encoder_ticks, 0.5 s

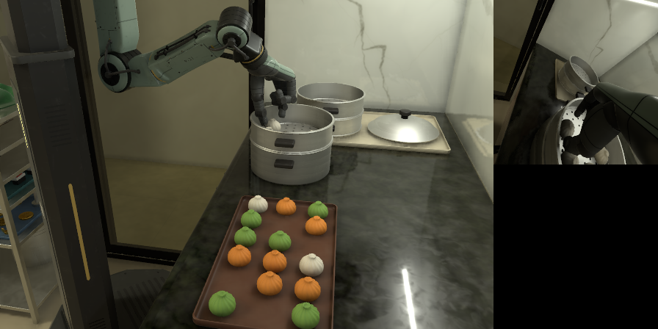R joints 57 -7 125 35 -97 -63, 372 -230 944, 5 -9 -99, 96 26 2, 29, tips 20 23 149, 20 90 150, 8 52 89, -13 48 79. Torso joints 740. Base. Camera -247 -1131 1336, 46 77 -44, 86 -52 0
2700,1970,3466,2445,941,1326,29,20,23,149,20,90,150,8,52,89,-13,48,79,740,0,0,2048

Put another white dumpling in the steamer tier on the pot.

2821,2082,3452,2489,818,1328,29,20,23,149,19,90,150,7,52,89,-13,48,80,740,0,0,2048
